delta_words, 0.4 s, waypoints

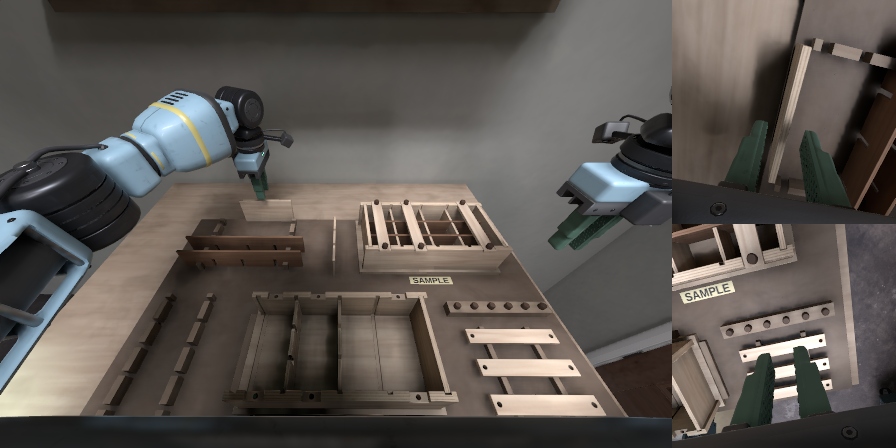R 357 260 225, 0 100 0, 100 0 0, 18. L -198 362 492, -1 100 0, -1 0 -100, 30. Base. Head 0 45. Camera 1369, 0 71 71, 100 0 0

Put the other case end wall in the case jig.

R right 0 tipaway 0 L right 1 down 44 near 3 tipright 1 B500500500 E501500
